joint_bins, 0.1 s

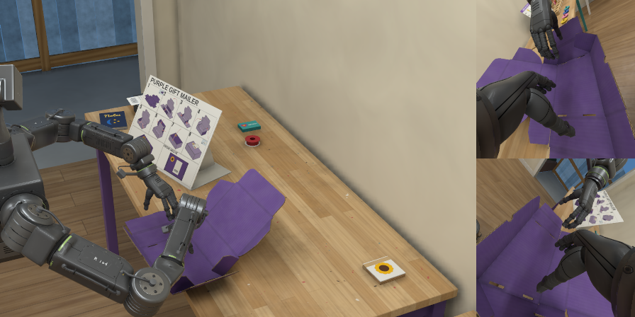R joints 55 37 -58 101 80 -68 -38, 502 -63 906, 13 0 -99, 4 100 0, 77, tips 13 -5 105, 18 84 105, 3 85 105, -10 85 102, -23 85 87. L joints 66 53 -77 112 78 -52 1, 476 116 900, -7 -4 -100, -55 83 1, 81, tips 12 9 103, 17 -87 105, 3 -88 105, -10 -88 102, -23 -85 87. Torso joints 708. Base. Camera -15 -1616 2118, 35 79 -50, 92 -40 0

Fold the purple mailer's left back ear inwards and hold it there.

124 125 126 120 129 130 122 230 128 128 128 128 128 128 128 128 128 128 128 128 128 128 128 126 134 131 122 138 127 138 255 128 128 128 128 128 128 128 128 128 128 128 128 128 128 128 128 128 128 128
